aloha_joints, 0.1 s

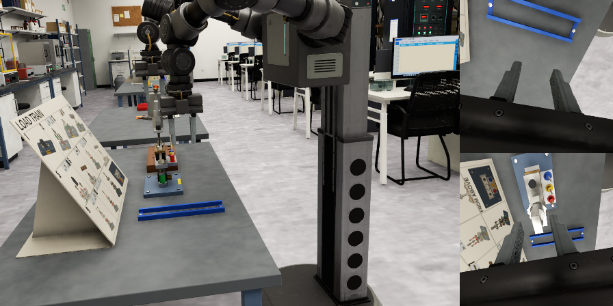R joints 112 2 -112 83 -71 24 83, 550 -38 1073, 0 0 -100, -100 3 0, 38. L joints 109 34 -122 110 -65 8 -108, 500 264 990, 0 0 -100, -100 2 0, 42. Torso joints 793. Base. Camera 623 1394 1242, -21 -94 -25, -97 23 -5
[1.903, 0.591, -2.134, 1.918, -1.127, 0.134, -1.886, 0.38, 1.947, 0.029, -1.952, 1.447, -1.247, 0.420, 1.444, 0.34, 0.793, 0.000, 0.000, 0.000]

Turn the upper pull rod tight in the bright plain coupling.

[1.902, 0.589, -2.134, 1.917, -1.128, 0.134, -1.885, 0.38, 2.010, 0.086, -1.998, 1.526, -1.201, 0.456, 1.462, 0.34, 0.794, 0.000, 0.000, 0.000]
